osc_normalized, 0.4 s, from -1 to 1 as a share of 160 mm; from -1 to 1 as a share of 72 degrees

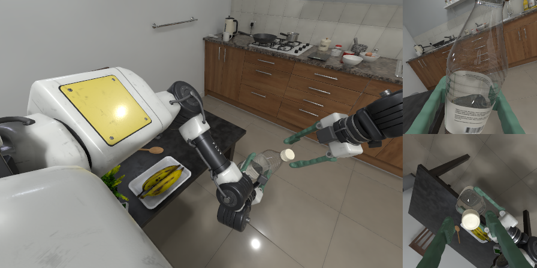R 629 95 342, 8 52 -85, -63 -64 -44, 59. L 642 183 196, 98 16 -14, 7 -85 -52, 73. Head 42 41. Camera 166 57 737, 56 51 -66, 67 -74 0

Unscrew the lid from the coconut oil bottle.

[0.004, 0.029, -0.045, -0.006, -0.001, 0.002, 0.58, 0.000, -0.001, 0.000, 0.000, 0.000, 0.000, -0.08, 0.000, 0.000]
